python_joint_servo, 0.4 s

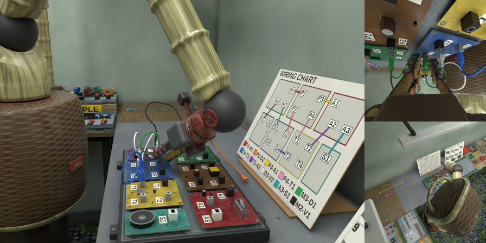R joints 14 42 34 73 22 84 13, 470 -2 876, -63 54 -57, -65 -76 0, 21. Torso joints 256. Base. Camera 711 -701 1160, -25 93 -26, 96 26 1
arm.servo_j([0.242, 0.727, 0.597, 1.270, 0.382, 1.465, 0.229])
arm.gripper.move(0.021)
torso.move(0.256)
base.move(0.000, 0.000, 0.000)

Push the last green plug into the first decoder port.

arm.servo_j([0.285, 0.701, 0.614, 1.304, 0.445, 1.428, 0.255])
